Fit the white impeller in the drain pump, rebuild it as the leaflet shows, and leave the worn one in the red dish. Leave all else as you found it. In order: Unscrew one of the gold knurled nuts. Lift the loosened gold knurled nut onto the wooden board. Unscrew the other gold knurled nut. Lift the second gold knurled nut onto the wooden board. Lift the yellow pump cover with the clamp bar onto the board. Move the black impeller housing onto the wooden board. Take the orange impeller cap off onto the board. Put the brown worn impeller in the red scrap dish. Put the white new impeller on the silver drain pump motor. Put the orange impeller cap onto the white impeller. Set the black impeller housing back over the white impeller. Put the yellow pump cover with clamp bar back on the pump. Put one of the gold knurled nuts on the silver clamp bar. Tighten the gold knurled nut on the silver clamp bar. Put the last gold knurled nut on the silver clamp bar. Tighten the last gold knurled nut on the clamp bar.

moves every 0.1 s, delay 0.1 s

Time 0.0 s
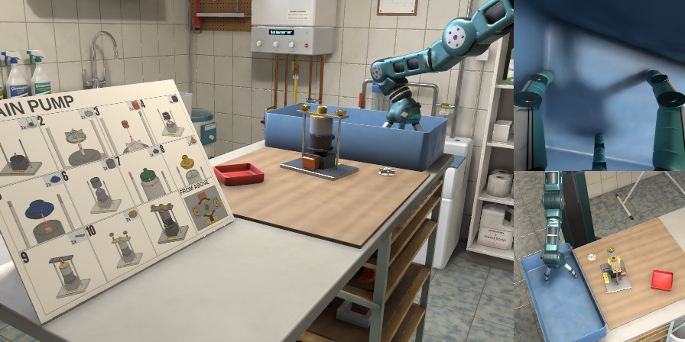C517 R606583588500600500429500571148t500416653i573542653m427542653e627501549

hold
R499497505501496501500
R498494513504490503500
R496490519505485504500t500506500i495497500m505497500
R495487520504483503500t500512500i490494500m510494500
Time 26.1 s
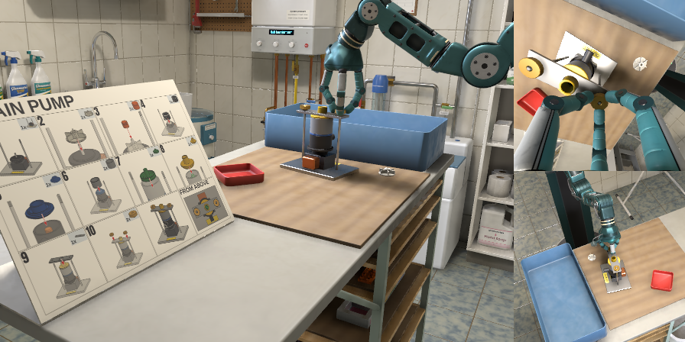C517 R554544545500600500577500436023t500481652i517510652m483510652e621514507

R501500500499499500500t500498500i501501500m499501500
Rt500498500i502501500m498501500
Rt500497500i503501500m498501500
Rm498501500
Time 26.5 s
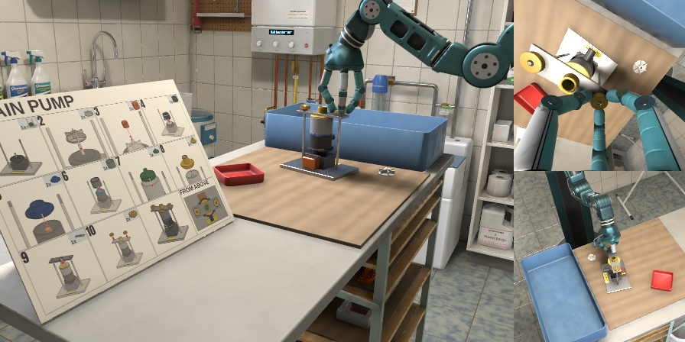C517 R554544545500600500579500439027t500478652i519511652m481511653e622514508

hold
R500500500500511500500t500499500i501501500m499501500
R500500500500530500500t500499500
R500500500500546499500
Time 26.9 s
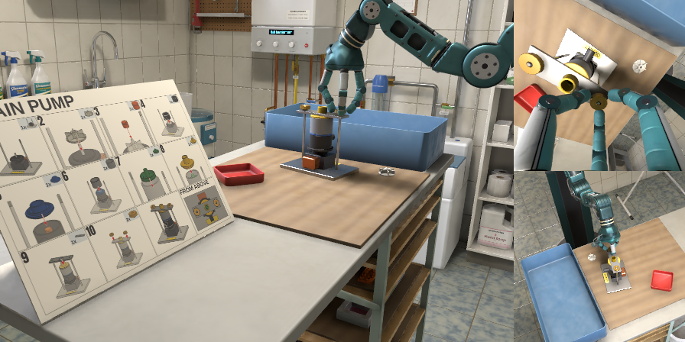C517 R554544545500600499576500435032t500476652i521512652m479512653e621514507

R499500499500555499500
R499500500501558500500
R499500500501559500500
R499499500500558499500t500505500i496498500m505497500
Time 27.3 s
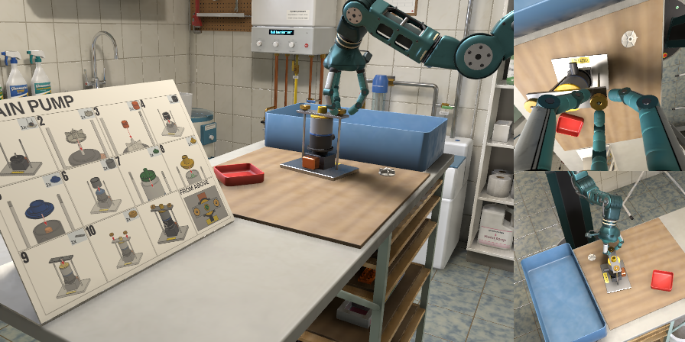C517 R554544545499600499512499401033t500475652i522512652m478513653e614508505

R499499501500556499500
R500499501501544499500t500505500i496498500m505497500
R501499500501524500500t500505500i496497500m505497500
R501499500500498500500t500505500i499500500m501499499
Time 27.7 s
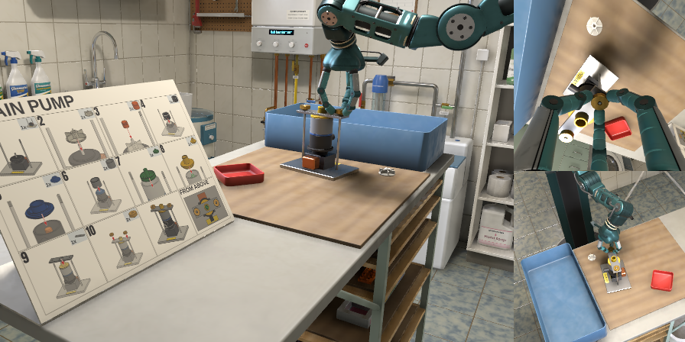C517 R554544545500600500440500420025t500480653i519511653m482511653e605494508

R500500500499472500500t500503498i496497498m506497497
R500500500499454500500t500506496i490494495m511494494
R500500499500445500500t500510494i485492492m516491491
R501500499500442501500
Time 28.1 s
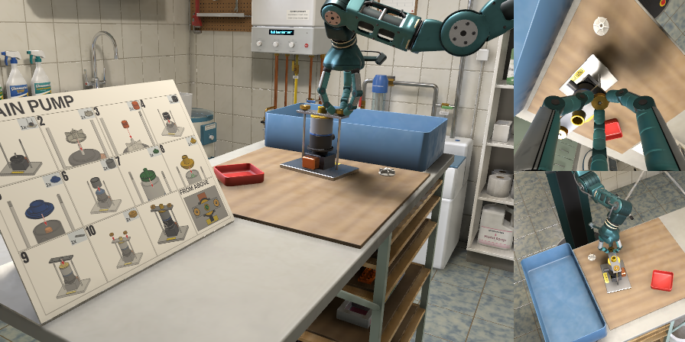C517 R554544545500600499465499406023t500481652i518510653m483510653e608500506

R501500500500441501500
R501499500500442501500m515492493
R501499500501444501500
R501499500500455501500t500505498i493496497m508496497
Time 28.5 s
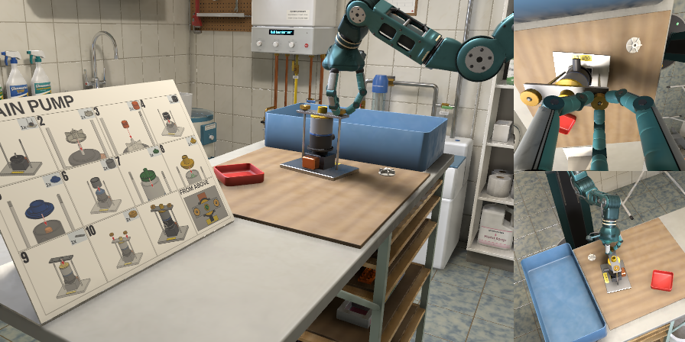C517 R554544545501600499546499411022t500481652i517510652m483510652e618511506

R501499500500475501500t500501500i500500501m500500499
R501499500500501500500t500499500i501500500m499500500
R501500500499528500500t500499500i501501500m499501500
R501500499499546500500t500498499i502501499m499501499
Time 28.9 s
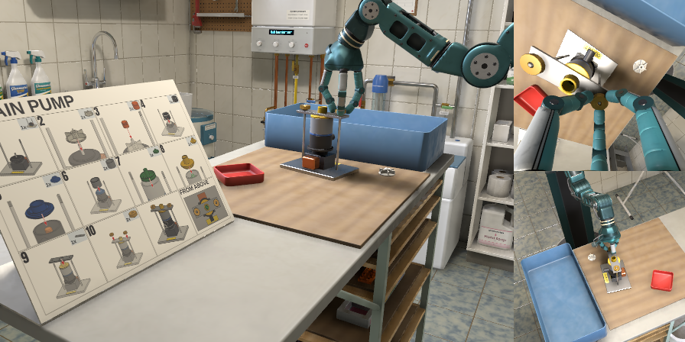C517 R554544545500600500576500435025t500480652i518510653m481511653e621513507

R500500500500555500500t500498499i503502499m498501499
R499500500501558500500t500498499m498501499
R499500500501559500500i502501500m498501500
R499499500500558500500t500503501i497499501m503498500
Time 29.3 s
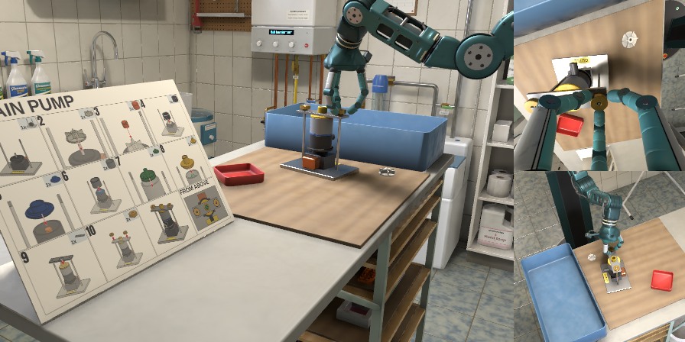C517 R554544545500600499512499401030t500477651i520512652m479512652e614508505

R499499501500556500500t500502501
R500499501500544499500t500503501
R501499500500525499500t500505500i495497500m504498500
R500500500500498500500i499500500m499500500
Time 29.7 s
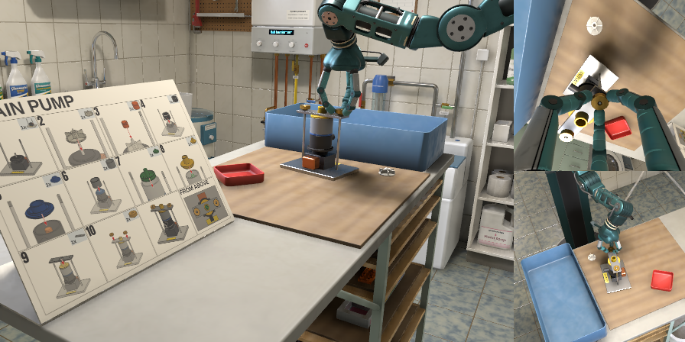C517 R554544545499600500440500420026t500479652i519511653m481511652e605494508

R500500500500472500500t500501500i498499499m501499500
R500500500500454500500t500504498i492496496m506496497
R500500500500445500500t500508495i487493493m512493494
R500500500500442500500t500511494i485491492m515491492
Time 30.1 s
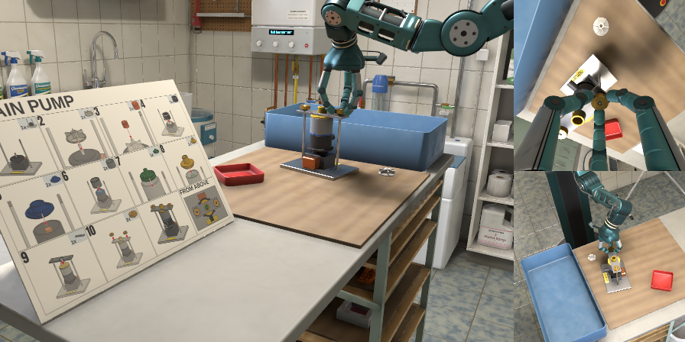C517 R554544545500600500465500406024t500481653i518510653m481511653e608500506

R500500500500441500500t500511495m514492493
R501499500500442501500i486492493
R501499500500443501500
R501499500500455501500t500505498i493496497m507496497
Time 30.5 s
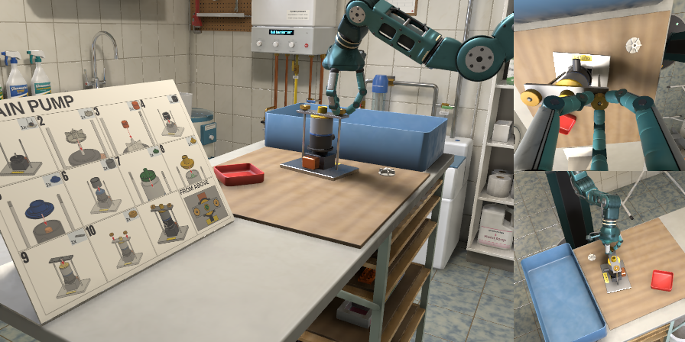C517 R554544545500600499546499411022t500481652i517510652m483510652e618511506

R501499500500475501500t500500499i501500500m501500500
R501500500500502500500t500499500m499500500
R501500500500528500500t500499500i501501500m499501500
R501500499500546500500t500498500i502501500m499501500
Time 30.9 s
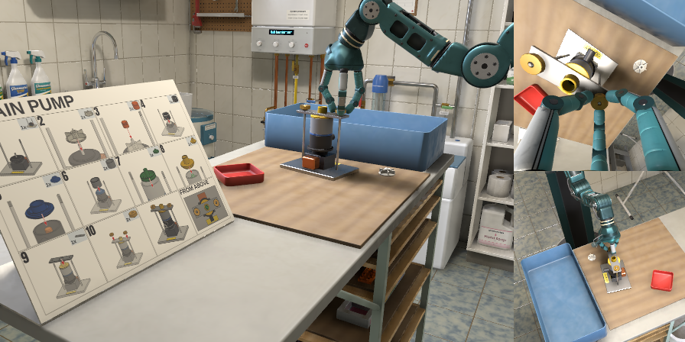C517 R554544545500600500576500435025t500480652i518510652m481511653e621514507

R500500499500555499500t500498500i503502500m498501500
R499500500500558499500t500498499m498501499
R499500501500559500500
R500500500501558500500t500504500i496498500m504498500
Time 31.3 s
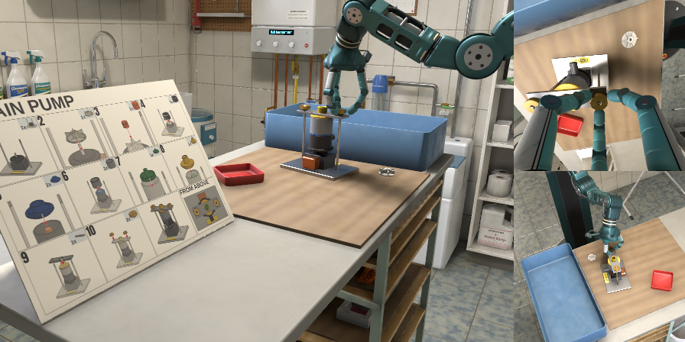C517 R554544545500600499512499401030t500477652i520512652m479512652e614508505

R500499500500557499500t500503501m503498501
R500499500500544499500t500503501
R500499501500524500500t500501500i499500500
R500500501500498500500t500504498i494497497m506497497
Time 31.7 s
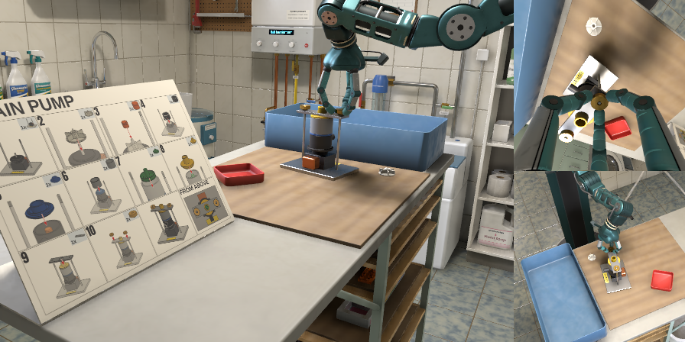C517 R554544545500600500440500420026t500479653i518511653m481511653e605494508

R500500500500473500500t500508496i489494494m511494494
R500500500500454500500t500507497m509495495
R500499500500445500500i490494495
R501499500500442500500t500507497i489494495m509495496
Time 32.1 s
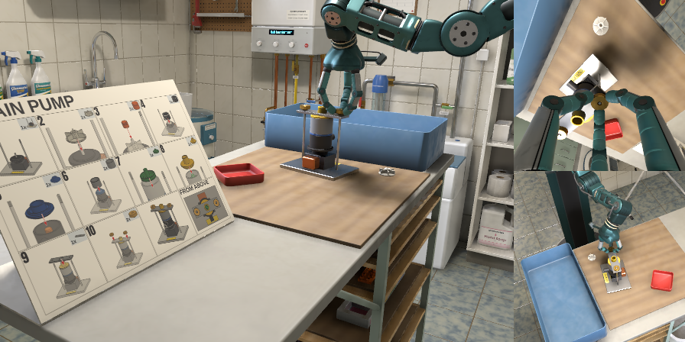C517 R554544545500600499465499406023t500481652i517510652m483510652e608500506

R501499500500441501500t500508496i488493494m511494495
R501499500500442501500t500509496i486492493m512493494
R501499500500444501500i487492493
R501499500500455501500t500505498i493496497m506496497
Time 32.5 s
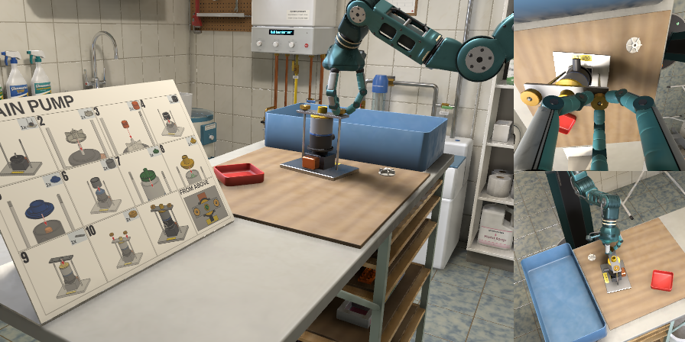C517 R554544545500600499546499411022t500481652i517510652m483510652e618511506

R501499500500475501500t500500501i501500500m500500501
R501499500500491500500t500499500m499500500
Rt500498500i501501500m499501500
Rt500498499i502501500m499501499
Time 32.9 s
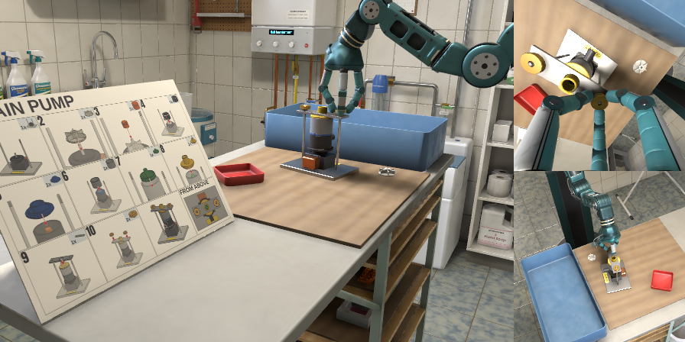C517 R554544545500600500579500439025t500480653i518510652m481511653e621514508

Rt500498499m498501499
Ri502501500
R500500500500511500500t500498500
R500500500500530500500i502501500
R500501499500546500500t500498501m499501501
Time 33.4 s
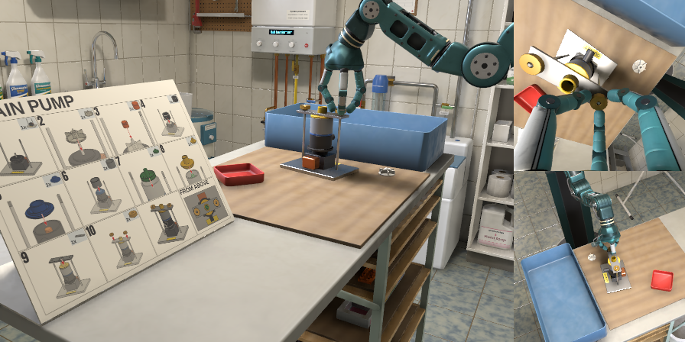C517 R554544545500600500575500434030t500477652i520512652m479512652e621513507

R499500499500554500500
R499500500500557500500
R499499500500559499500
R499500500500558499500t500505500i496498500m505497500
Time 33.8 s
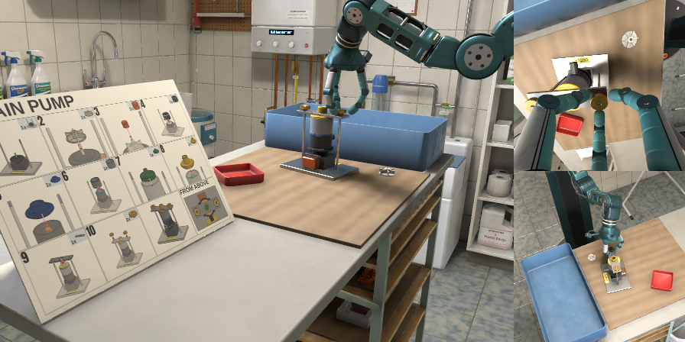C517 R554544545499600499512499401034t500475652i522513652m478513653e614508505

R499499501501556499500
R500499501501545500500t500505500i496498500m505497500
R501499500501525500500t500505500i496497500m502499500
R501500500500498500500t500501499i498499499m502499499
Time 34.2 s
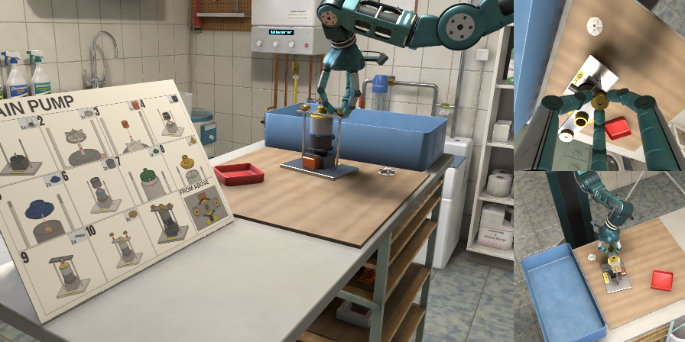C517 R554544545500600500440500420026t500479653i519511653m482511653e605494508

R500500500499472500500t500504498i493496497m508496497
R500500500499454500500t500508496i488493494m513493494
R500500500500445500500t500510496i487493493m514492493
R501500500501442500500t500510495i486492492m514492492
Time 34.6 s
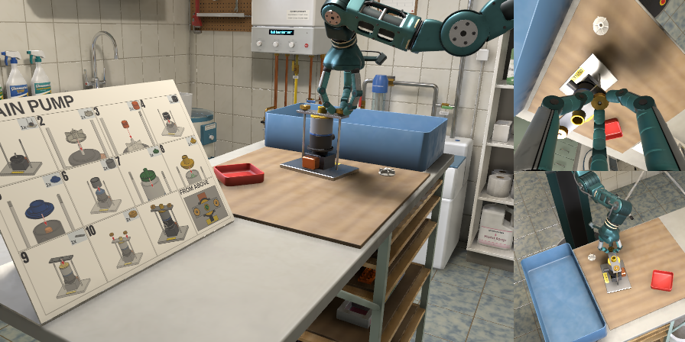C517 R554544545500600499465499406023t500481652i518510652m483510653e608500506

R501500500501441501500i487493493
R501500500500442500500
R501499500500444500500
R501499501500455501500t500505498i494496497m507496497
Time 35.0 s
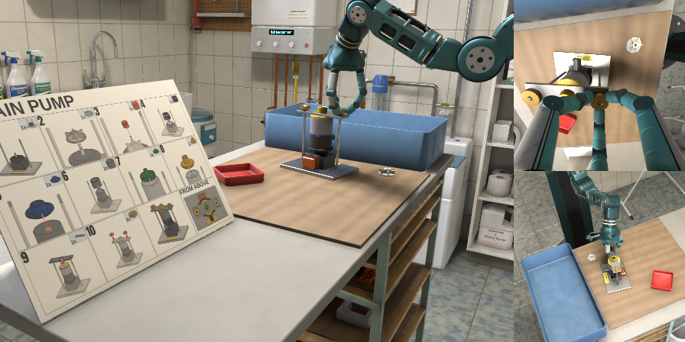C517 R553544545500600500546500411022t500481652i517510652m483510652e618511506

R501499501500475501500t500501500i499500500m500500501
R501499500500501500500t500499500i501500500m499500500
R501500500499528500500t500498500i501501500m499500500
R501501500499546500500t500498500i502501500m499501499
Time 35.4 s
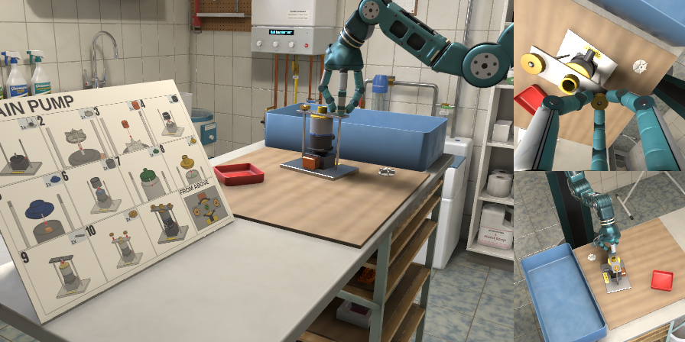C517 R554544545500600500576500435025t500480652i518510652m481511653e621513507

R500500500500555500500t500498500i503502500m498501499
R499500500500558499500t500498499m498501499
R499500500500559499500
R499499500501558500500t500504500i496498500m504498500
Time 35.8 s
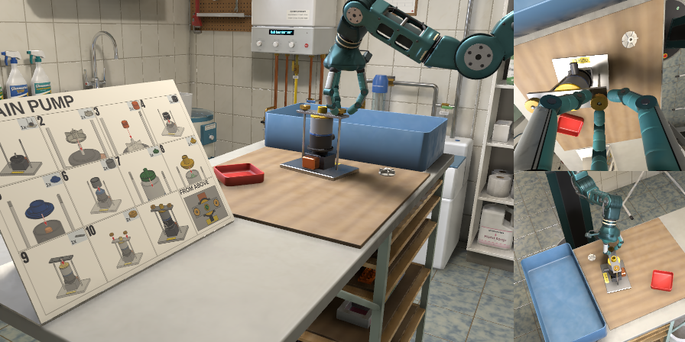C517 R554544545500600499512499401030t500477652i521512652m480512652e614508505

R500499500501557500500t500503501m504498500
R500499500501544499500t500503501
R501499501500524499500t500499500i499500500m501500500
R500500500500498500500t500504498i494497497m506497497
